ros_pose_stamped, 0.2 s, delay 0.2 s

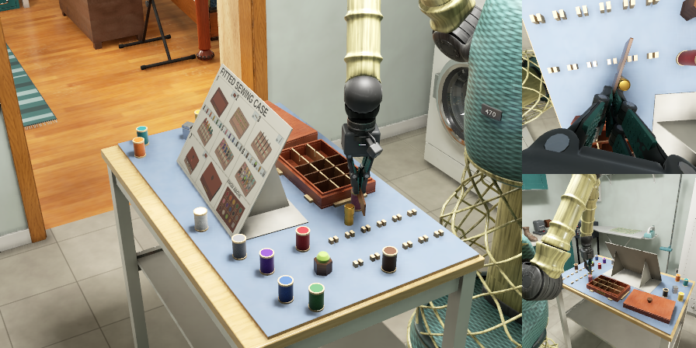R 582 -66 106, 0 -1 -100, 84 -54 0, 3. Base. Camera 1631 1027 1032, -49 -70 -51, -81 59 -3
pose: {position: {x: 0.5817, y: -0.0657, z: 0.1059}, orientation: {x: 0.878, y: 0.478, z: -0.001, w: 0.002}}
gripper: {position: 0.0031}
base: {forward: 0.0000, left: 0.0000, turn_left: 0.000}

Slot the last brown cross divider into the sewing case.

pose: {position: {x: 0.5600, y: -0.1340, z: 0.1089}, orientation: {x: 0.940, y: 0.341, z: -0.001, w: 0.003}}
gripper: {position: 0.0000}
base: {forward: -0.0001, left: 0.0000, turn_left: 0.000}
